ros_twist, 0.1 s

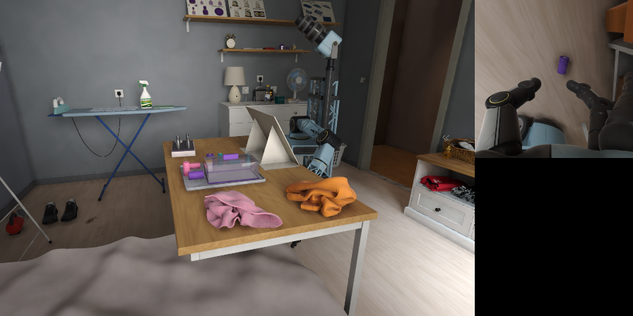R 277 656 205, 3 -12 -99, 99 -16 5, 48, tips 0 -37 176, 30 124 157, 0 35 178, -30 124 157. Base. Camera 639 2066 1223, -4 -95 -30, -100 4 0

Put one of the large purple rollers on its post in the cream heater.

twist: {linear: {x: 0.000, y: 0.000, z: 0.000}, angular: {x: 0.00, y: 0.00, z: 0.00}}
gripper: {position: 0.048}
thumb: {thumb_x: 0.000, thumb_y: 0.000, thumb_z: 0.000}
index: {index_x: 0.000, index_y: 0.000, index_z: 0.000}
middle: {middle_x: 0.000, middle_y: 0.000, middle_z: 0.000}
ring: {ring_x: 0.000, ring_y: 0.000, ring_z: 0.000}
cmd_vel: {linear: {x: 0.009, y: 0.000}, angular: {z: -0.09}}
